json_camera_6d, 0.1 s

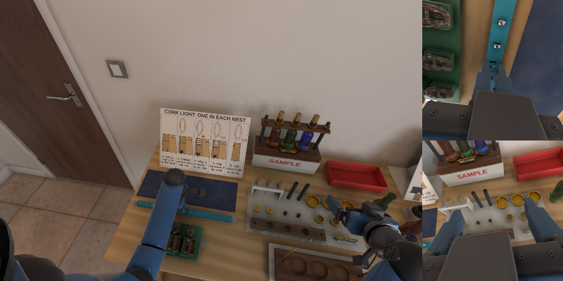R 399 184 600, 15 -20 97, 98 13 -12, 94. L -123 285 874, 1 68 73, 19 -72 67, 11. Base. Camera 866, 0 -68 -73
{"right": {"position": [0.399, 0.184, 0.600], "rotation": [0.105, -0.972, -0.211, 0.983, 0.133, -0.123], "gripper": 0.094}, "left": {"position": [-0.123, 0.285, 0.874], "rotation": [-0.983, -0.131, 0.131, 0.185, -0.717, 0.672], "gripper": 0.011}, "base": [0.000, 0.000, 0.000]}

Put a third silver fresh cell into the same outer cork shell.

{"right": {"position": [0.399, 0.184, 0.599], "rotation": [0.105, -0.972, -0.212, 0.983, 0.133, -0.123], "gripper": 0.094}, "left": {"position": [-0.119, 0.280, 0.854], "rotation": [-0.938, -0.249, 0.240, 0.346, -0.684, 0.642], "gripper": 0.009}, "base": [0.000, 0.000, 0.000]}
